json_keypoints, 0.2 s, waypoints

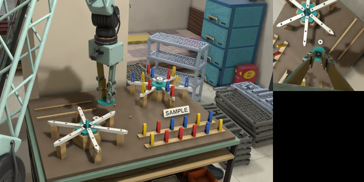R 610 -463 892, 3 -2 -100, 88 47 1, 28. Base. Camera -568 -77 1538, 82 -36 -45, -39 -92 5
{"arm": {"points": [606.5, -460.8, 1011.7, 588.2, -474.5, 891.4, 630.8, -451.9, 892.1]}, "base": [0.0, 0.0, 0.000]}

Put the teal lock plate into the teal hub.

{"arm": {"points": [568.2, -428.8, 1024.8, 559.2, -433.4, 904.9, 576.9, -424.1, 904.8]}, "base": [0.0, 0.5, 0.000]}
